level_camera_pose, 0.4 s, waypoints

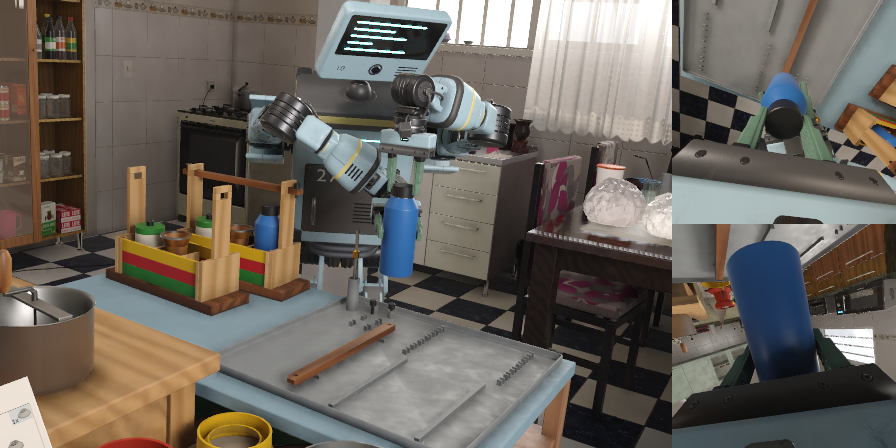R 166 379 1530, 3 26 -97, 100 0 3, 73. L 166 280 1538, 0 100 0, -91 0 42, 46. Base. Camera 1397, 2 23 97, 100 -7 0
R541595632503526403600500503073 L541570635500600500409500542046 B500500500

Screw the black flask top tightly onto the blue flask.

R542595632503526403600500503063 L541570635500600500411500546059
